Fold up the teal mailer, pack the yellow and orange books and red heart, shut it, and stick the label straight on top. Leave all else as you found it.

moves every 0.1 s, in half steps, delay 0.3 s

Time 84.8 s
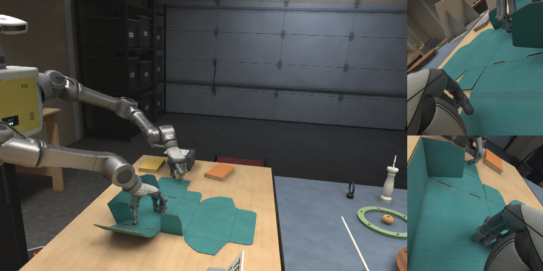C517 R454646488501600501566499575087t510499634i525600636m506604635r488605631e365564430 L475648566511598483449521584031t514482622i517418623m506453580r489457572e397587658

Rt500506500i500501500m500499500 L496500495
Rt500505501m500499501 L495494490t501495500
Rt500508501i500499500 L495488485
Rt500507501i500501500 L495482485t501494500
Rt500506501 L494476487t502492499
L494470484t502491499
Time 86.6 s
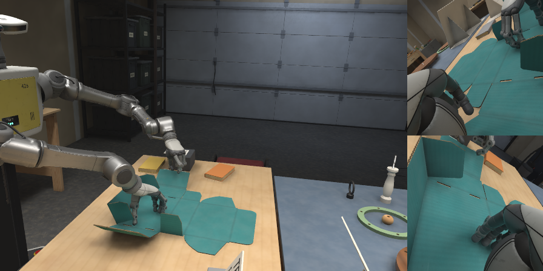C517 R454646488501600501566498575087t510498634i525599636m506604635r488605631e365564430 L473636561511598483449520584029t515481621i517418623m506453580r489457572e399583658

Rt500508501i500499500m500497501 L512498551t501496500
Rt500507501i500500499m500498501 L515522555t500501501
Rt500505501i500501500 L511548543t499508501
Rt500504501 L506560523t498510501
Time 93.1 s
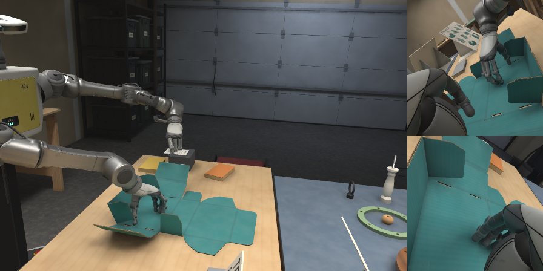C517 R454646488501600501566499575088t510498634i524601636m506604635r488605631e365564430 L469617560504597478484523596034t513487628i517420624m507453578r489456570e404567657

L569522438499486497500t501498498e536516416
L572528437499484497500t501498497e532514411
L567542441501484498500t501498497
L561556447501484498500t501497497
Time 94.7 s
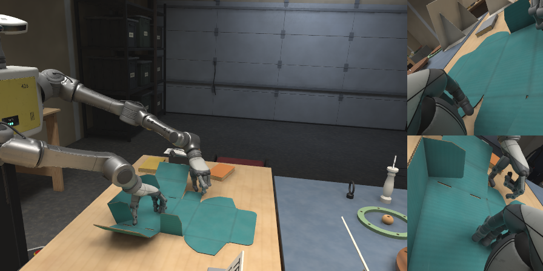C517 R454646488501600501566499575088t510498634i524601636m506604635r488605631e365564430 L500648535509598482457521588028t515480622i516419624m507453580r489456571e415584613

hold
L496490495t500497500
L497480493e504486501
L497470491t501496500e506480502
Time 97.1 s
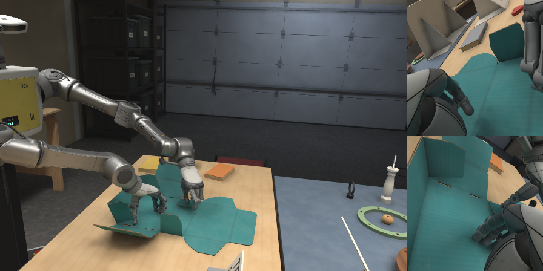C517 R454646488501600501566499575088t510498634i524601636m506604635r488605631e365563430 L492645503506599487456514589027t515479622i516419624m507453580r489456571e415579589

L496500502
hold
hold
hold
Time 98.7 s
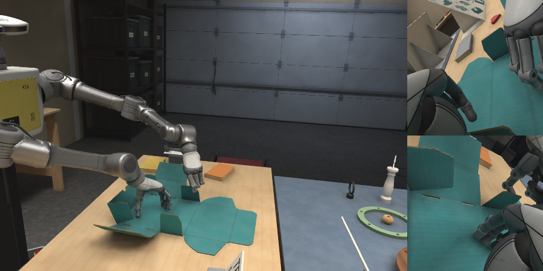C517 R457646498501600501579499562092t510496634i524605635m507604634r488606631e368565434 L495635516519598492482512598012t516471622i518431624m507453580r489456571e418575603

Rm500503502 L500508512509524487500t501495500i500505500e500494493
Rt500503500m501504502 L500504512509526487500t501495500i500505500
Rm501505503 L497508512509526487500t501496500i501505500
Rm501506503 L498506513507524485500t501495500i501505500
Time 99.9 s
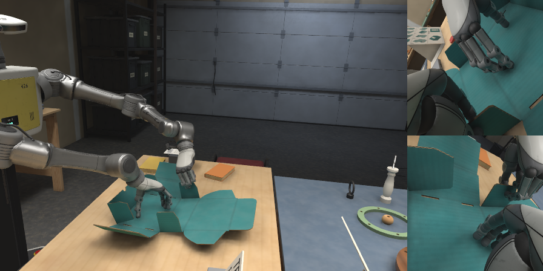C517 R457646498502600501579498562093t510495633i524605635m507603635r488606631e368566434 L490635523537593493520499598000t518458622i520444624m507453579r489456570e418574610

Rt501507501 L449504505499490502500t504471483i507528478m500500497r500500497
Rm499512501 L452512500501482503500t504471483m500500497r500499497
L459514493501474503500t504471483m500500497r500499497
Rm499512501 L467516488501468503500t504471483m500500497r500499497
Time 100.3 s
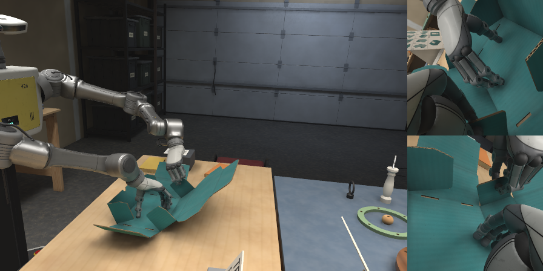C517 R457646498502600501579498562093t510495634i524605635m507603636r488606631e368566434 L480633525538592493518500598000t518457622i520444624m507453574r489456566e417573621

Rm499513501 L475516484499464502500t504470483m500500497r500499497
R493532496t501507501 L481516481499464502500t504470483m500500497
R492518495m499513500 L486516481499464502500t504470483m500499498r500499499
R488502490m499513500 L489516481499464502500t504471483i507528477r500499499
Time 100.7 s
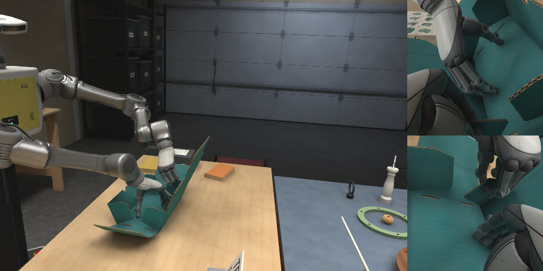C517 R457646498502600501578498562092t510496634i524605635m507604636r488606631e368566434 L473635524538592501498500600000t518457622i520444624m507453571r489455562e415577626

R485478479499492504500 L490516482500462500500t503471483m500499499
R481452466499486502500t500501500i500499501m500506499 L494518484500466500500t503471484
R480430465500484500500t499495499i500500501m500491499 L494514491500478500500t503471484
R481424474501484503500m500489500 Lt503471485
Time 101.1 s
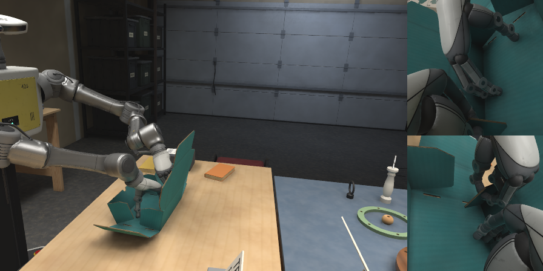C517 R455646496501600500578499563092t511502635i524605635m506615636r488606631e368565433 L471637521536593510471500596000t518457621i520444624m507452568r489454560e413586622

R484424477501484503500t499495499e491446485 Lt503471484
R486430481499486502500i500500499e490454486 Lt503471484e500500493
R490454489500490500500e495474492 L497508501t503471484
R496480495 Lt503471484
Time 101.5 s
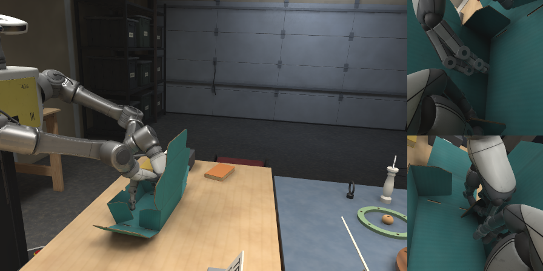C517 R452632490500600500570500571092t510498634i524605636m506608635r488606631e364555427 L471638520535592515459501591000t518457621i520444624m507451568r489454560e412591617

Lt503471484
Lt503471484
Lt503471484
R497498501 Lt503471484
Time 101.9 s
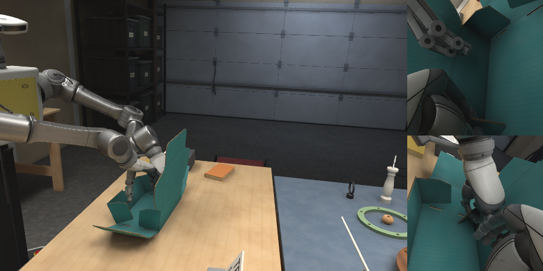C517 R450625487501600500566499575093t510497634i524605635m506606636r488606631e362548425 L471639520535592515459501591000t518457621i520444624m507451568r489454560e412591617

Lt503471484
R498500499 Lt503471484
R498500499 Lt503471484
Lt503471484
Lt503471484
Lt503471484
R497494493502504501500t501504500i500495500m500497499r500496500 Lt503471484
R492484483504512501500t501507500i500491500m500494499r500492500 Lt503471484
R485474469508520498500t502510500i500489500m500491500r500489500 Lt503471484
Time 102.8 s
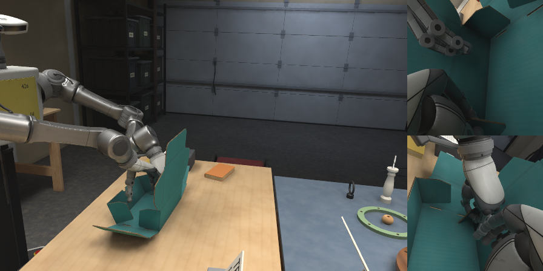C517 R450624487500600500566499575093t510497634i524605635m506606636r488606631e362548425 L471639520535592515459501591000t518457621i520444624m507451568r489454560e412591617

R479468455513526499500t501505500i500494500m500490500r500494500 Lt503471484
R475472446514528500500t501505500i500495500m500495500r500494500 Lt503471484
R472476441517530499500t501505500m501495500 Lt503471484
R467482440517532499500t500506500i500496500m500499500 Lt503471484
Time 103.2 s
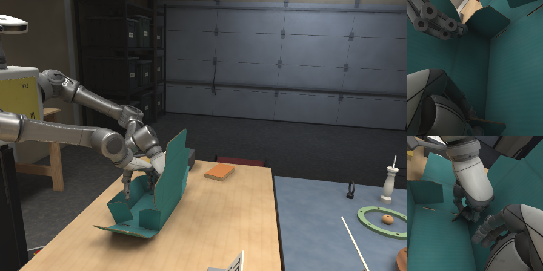C517 R449621483501600505574496567076t511505634i524595635m506599635r488597631e358546421 L471639520535592515459501591000t518457621i520444624m507451568r489454560e412591617

R465488439516532501500t501519499i500489500m500494500 Lt503471484
R467492440514532500500t500501500i501500500m500498500 Lt503471484
R465496439516532498500e438510467 Lt503471484
R465498439516532498500i500506500 Lt503471484
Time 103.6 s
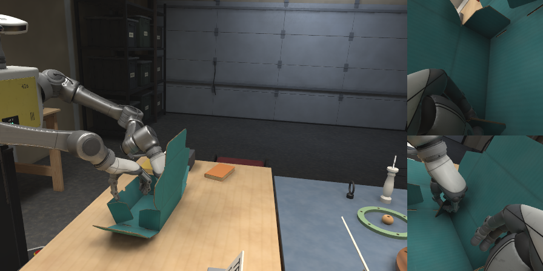C517 R443616470504599516587489548065t512511634i524591635m506594635r489593631e345545411 L471639520535592515459501591000t518457621i520444624m507451568r489454560e412591617

R465500439517532499500t499496500 Lt503471485
R463504443517534499500 Lt503471485
R465506444516534498500 Lt503471485
R466510447514532500500 Lt503471485
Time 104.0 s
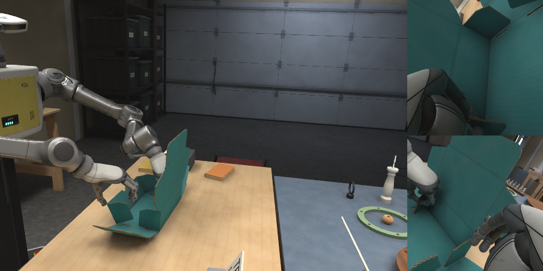C517 R436615457510596525596484524064t512511634i525591635m506591635r489593631e331546404 L471638520535592515459501591000t518457621i520444624m507451568r489454560e411590617

R469514449514532500500 Lt503471485
R471520457517532499500 Lt503471485
R472526463517532499500 Lt503471485
R474534471516532498500 Lt503471485
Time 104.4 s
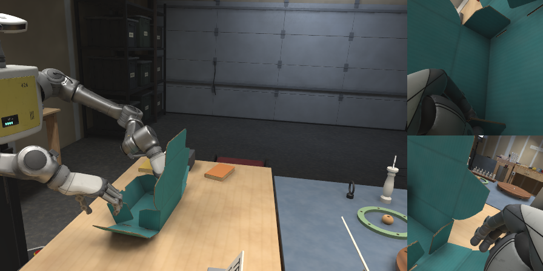C517 R429616445517593533598482498065t512511634i525592635m506592635r489593631e316553399 L471639520535592515459501591000t518457622i520444624m507451568r489454560e411590617

R477540480516532498500 Lt503471485
R480546494516532498500e468576508 Lt503471485
R484550506516534498500 Lt503471485
R494546524511526498500 Lt503471485
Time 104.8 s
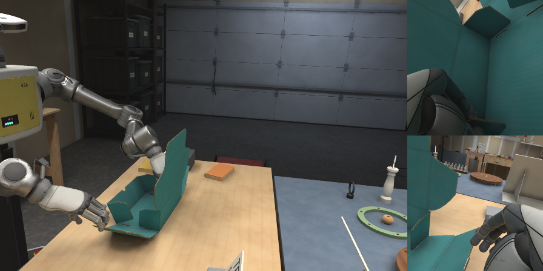C517 R424622437527588539595483473065t512510634i525592635m506592635r489593631e305563397 L471639520535592515459501591000t518457622i520444624m507451568r489454560e411590617

R505538544505512496500 Lt502471485
R509522560491506499500 Lt502471485
R506500564475508503500 Lt502471485
R505482565466512504500 Lt502471485
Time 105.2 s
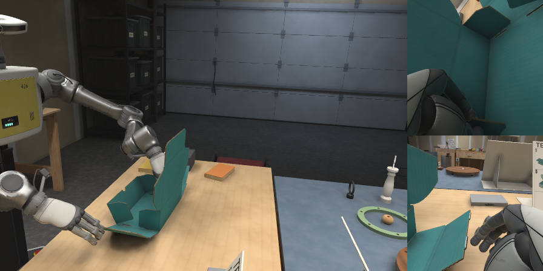C517 R422631440536584541587486453065t512510634i525592635m506592635r489593631e299579400 L471639520535592515459501591000t518457622i520444624m507451568r489454560e412591617

R504478564463512505500e573522524 Lt502471484
R504478564462512507500e584520528 Lt502471484
R504480564462514507500e590526537 Lt502471485
R503482562463514502500e588534548 Lt502471485i507528477
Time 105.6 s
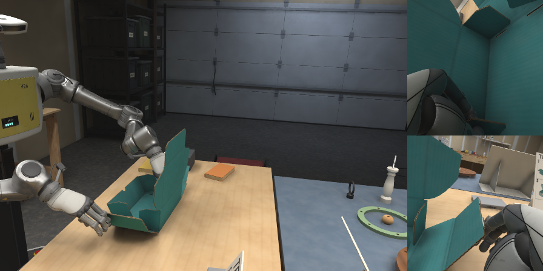C517 R423631452537590523584478450065t512510634i524592635m507592635r489593631e306590405 L471639520535592515459501591000t518457622i520444624m507451568r489454560e412591617

R503486557464514493500i501499501e579538554 Lt502471485
R504490560466514490500e574540558 Lt502471485
R507492566469512489500e575540568 Lt502471485
R514496564472514491500e575536572 Lt502471484
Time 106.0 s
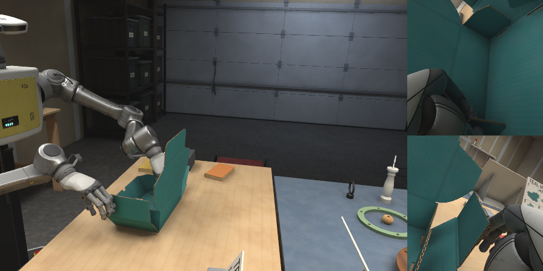C517 R424627462537593495578466448065t512510634i524592635m507592635r489593631e323596412 L471639520535592515459501591000t518457622i520444624m507451568r489454560e412591617

R521502556481516497500e572528573 L499508502t502471484
R526506541486514503500 Lt502471484
R532506521486506503500 Lt502471485
R535508508488500500500i500499499 Lt502471485
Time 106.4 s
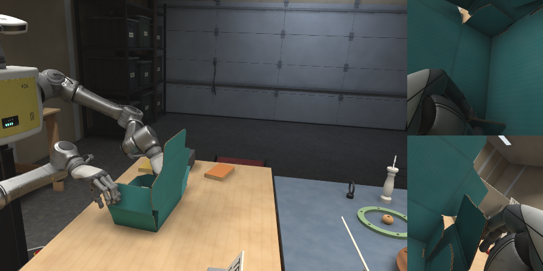C517 R426626474543586472569449449066t512510634i525593636m507592635r489593631e337604425 L471639520535592515459501591000t518457622i520444624m507451568r489454560e412591617

R534508503489496498500 Lt502471485
R525506502492496497500 Lt502471484
Lt502471484
Lt502471484
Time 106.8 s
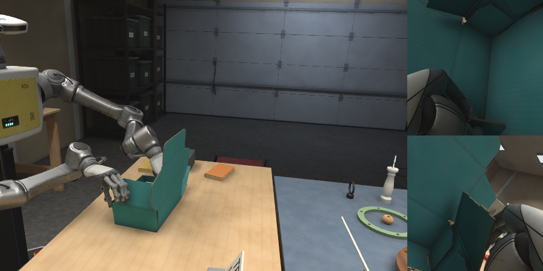C517 R433627477541583463567445450065t512510634i525591635m507592635r489593631e347606435 L471639520535592515459501591000t518457622i520444624m507451568r489454560e412591617

Lt502471485
Lt502471485
R499500504501492503500i501501500 Lt502471484
R501500510502478511500t500502500e493478474 Lt502471484
R502500511505468515500t500502501e489468462 Lt502471484
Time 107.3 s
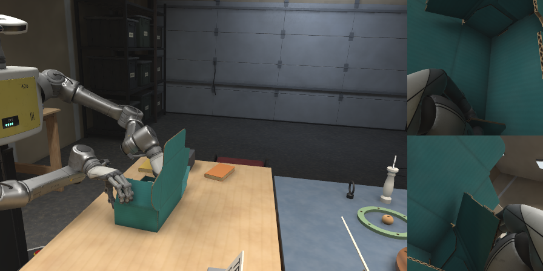C517 R435628477543582462567443453066t512509634i525591635m507592635r489593631e348605436 L471639520535592515459501591000t518457622i520444624m507451568r489454560e412591617

R505502510506464516500t500501500e485466457 Lt502471484
R505504510508462513500t500499500i502499501e479466455 Lt502471484
R502504511508462510500i503497501 Lt502471484
R501502510507460507500i503495501 Lt502471484
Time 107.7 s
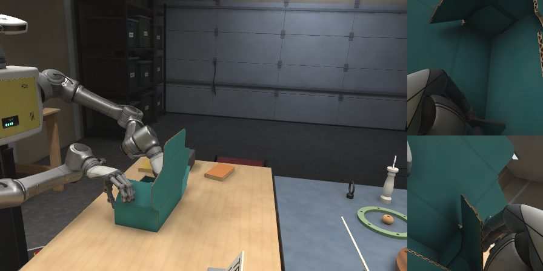C517 R436628479542585468576448461065t512511634i523593635m507592635r489593631e347602431 L471639520535592515459501591000t518457622i520444624m507451568r489454560e412591617

R500502507507460507500 Lt502471484
R501504506505462510500i501494500 Lt502471484
R503506507502466518500e497450472 Lt502471484i507528476
R505510510498472525500i500496500 Lt502471484
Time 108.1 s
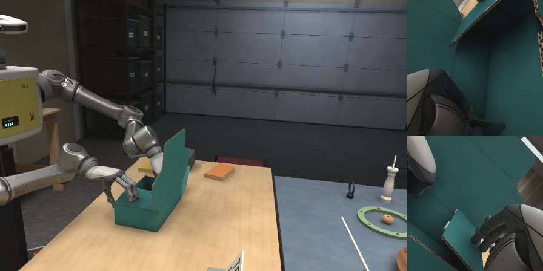C517 R437629482542589484587455481067t512510634i525595636m507592635r488593631e342595422 L471639520535592515459501591000t518457622i520444624m507451568r489454560e412591617

R507514512493478529500 Lt502471484
R507518514492482531500i499501500 Lt502471485
R509520515493484533500i499503500m500498501 Lt502471485
R508526517493488536500r500498501e554448520 L497510501t502471485
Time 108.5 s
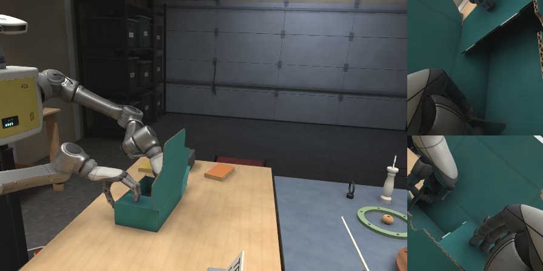C517 R437630483534594494594466503065t512510634i526589636m506593635r488593631e341586416 L471639520535592515459501591000t518457622i520444624m507451568r489454560e412591617

R509524515493496536500r500497501 L497516501t502471485
R508526505494508532500t500501500 L494522501501500503500t502471485
R506530494496522524500r500497500 L496526502t502471485
R503534485497526515500r500497500 L498524503t502471485
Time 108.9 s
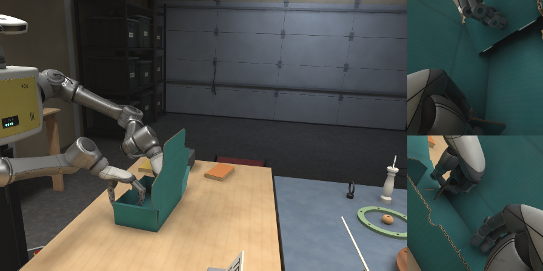C517 R438635487513599491598489516066t512509634i525591636m506592636r489595631e350575419 L471639520535592515459501591000t518457622i520444624m507451568r489454560e411591617

R500534481499520509500 Lt504470484i507528478
R499530483501512503500 Lt504470484
R496532483499508497500 Lt504470484
R495530482499508497500r497497501 Lt504470484
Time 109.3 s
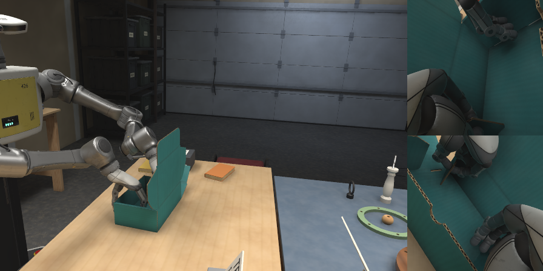C517 R438641486494599487600507504065t512510634i525592636m506591636r489592631e358573425 L470640520535592515459501591000t518458621i520444623m507451568r489454560e411592617

R496524483 Lt504470484
Lt504470484
Rr495494501 Lt504470484
Lt504470484
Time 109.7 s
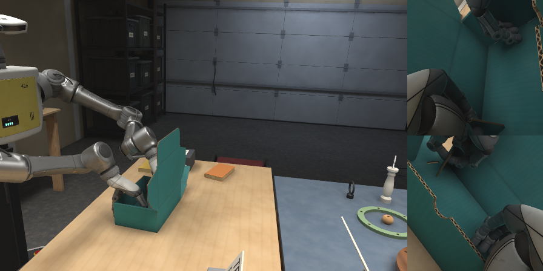C517 R438645486495599488600505500066t512510634i525592636m507592636r493595630e357577426 L470640520535592514459501591000t518458621i520444623m507451568r489454560e411592617

Rr494493501 L501516503t501484494i503515491
L501504503t500500501i500501500
Rr493492501 L502488501t500501500i500499500
L503468502
Rr493492501 L500452500t500500499i500499499
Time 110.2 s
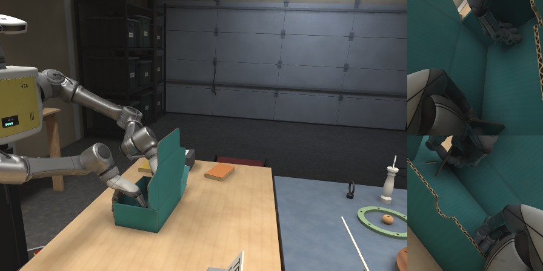C517 R439645485496599488600504500065t512510634i525591635m507592636r493595631e357578425 L469640520535593514459501591000t518458621i520444623m507451568r489454560e411592617

Ri502502500 L498446499t500501499
L489454481499506502500t499504499i499495499m500500501r500500501
R493514496500502507500i503502500 L469470452496518507500t498509500i498489500m500501506r500502505
Rr497494500 L459478428493526510500t498512501i498487501m500501508r500503507
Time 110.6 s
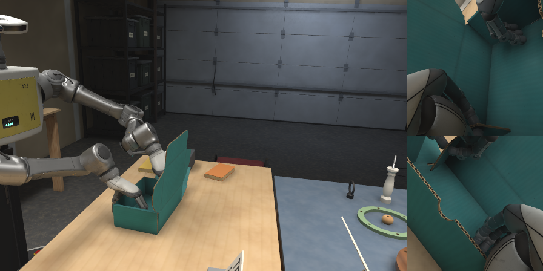C517 R439645484496599488600504499065t512510634i523590635m506591636r489593631e356578425 L470634520534593515459500591000t518460622i520442624m507451568r489454560e412589618

L461482420491528511500t498512501i498487501m500502508r500503507
Ri503502501r498494500 L466484416491528511500t498512500i499489500m499500506r500501506
L469486416490528512500t498511502i499489500m499500504r500500504
Ri503502501r499495500 L473488413490530512500t499507501m500500503e508476436
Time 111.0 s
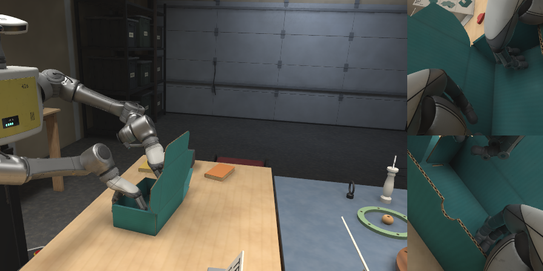C517 R439645484496599488600504498065t512510634i524591635m506591636r486592632e356577425 L465627511532594509469502595009t517468622i518433623m507453573r489456564e415585614

L477492414491530511500t499502500m500500502e506474432
R495514497i503502501 L485492414491528511500r500500501
Rt500501501r500495500 L493496415490528512500
Rr500495499 L507496423489526510500
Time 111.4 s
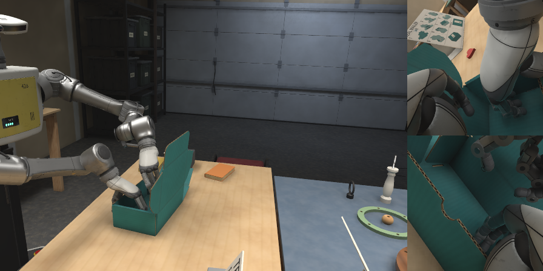C517 R439645484496599488600504498065t512510634i524591635m506591636r485592632e356577425 L458625492524597497490506599029t514481623i517419624m507453579r489457570e416581602

Rt500501500i503503500 L519496438490522508500
Rr500496499 L521508461494514506500
Rt500503500i500499500m500498500r502497500 L511526483
Rt500508499i499495500m500497499r502495500 L501540498498502499500
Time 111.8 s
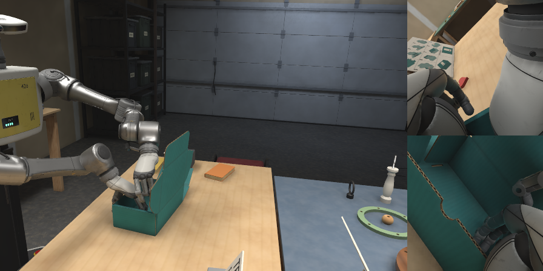C517 R439645484496599488600504498065t512510634i525591636m506591636r486591632e356577425 L456624474515598486510513599029t515481622i517418624m507453580r489457571e416576585

Rt500508499m500497499 L498546503
Rt500506499i499493500m500496499 L501538503
Rt500504500m500497500r500495500
Rt500502500i500494500 L497502501
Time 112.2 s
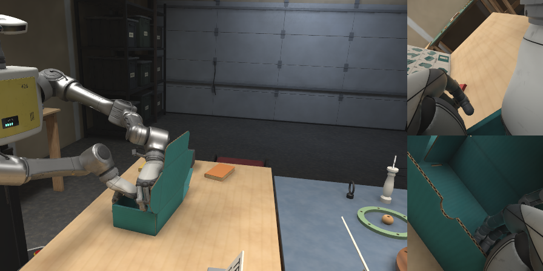C517 R439645484496599489600504498062t512513634i525592635m506590635r489589631e356577425 L459628468511598482516516597029t515481622i517418624m507453580r489457571e413576575

Rt500501500i500495500
Rt500501500m500501500
Rt499500500i500496500 Lt500498500i500504500
L498500499t501496500i501505500
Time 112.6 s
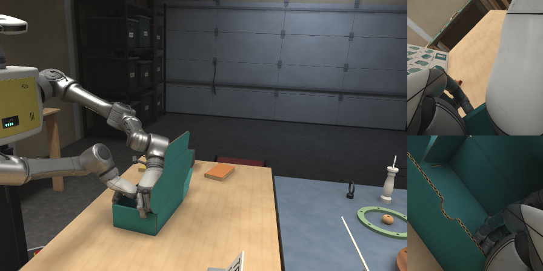C517 R439645484496599489600504498059t513514634i525591635m506586635r489586631e356577425 L459633468511598482516516597029t515481622i517418624m507453580r489457571e412579574

L498502496500502500500i501505500
Ri500496501 L498502496i500505500
L497502498500502500500t501496500i500505500
L498502499i500505500
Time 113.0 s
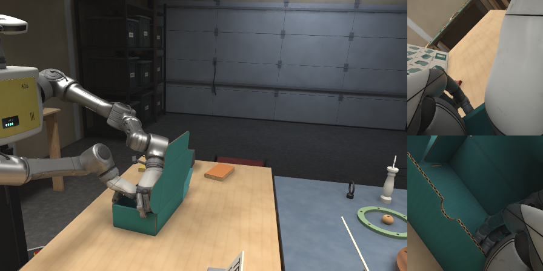C517 R439645484495599489600504498060t512513634i525591635m506587635r489585631e356577425 L459634468512598482516516597026t515479622i517421624m507453580r489457571e412579574

L497502498500502500500t501495500i501505500
L497502498t501495500i501505500
L497502498500502500500t501495500i501505500
L497502498t501495500i500505500
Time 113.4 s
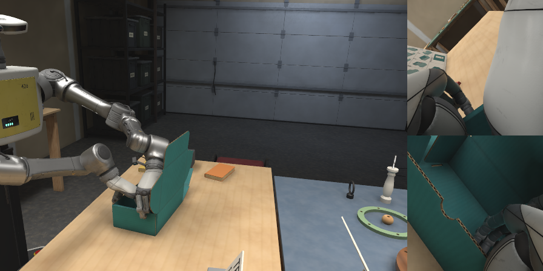C517 R439645484495599489600504498060t512513634i525591635m506587635r489585631e356577425 L459634467511598482518516597018t516475622i517427624m507453580r489457571e411579572

Rt500499500 L497502498500502500500t501495500i499500500
L497502498t501495500
L497500498500502500500t501495500
L498500499t501495500
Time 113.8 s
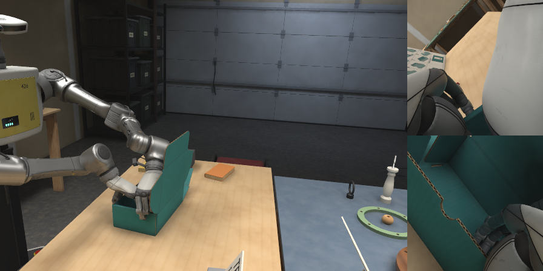C517 R439645484495599489600504498060t512513634i525591635m506587635r489584631e356577425 L458635466511598482519516597010t516469622i518432624m507453580r489457571e410579571

L498502496500502500500t500496499i501505498
Rt500501500 L496504495500502500500t500495498i501507498m500500498r500500498
L496508495t500495498i501506498
L496514495m500500498r500499498
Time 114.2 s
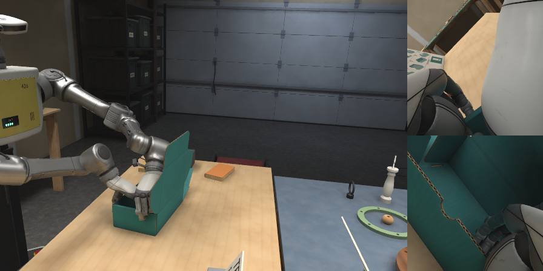C517 R439645484495599489600504498061t512512634i525591635m506587635r489584631e356577425 L458635466511598482520516597007t517465623i518431624m507453580r489457571e410579569

Rr500499500 L496520495i500502499
Rt500499500i500499500m500504500r500509500 L497526498i500501500r500500499
L497532498t501493499
Rr500507500 L497540498t501493499i500501500
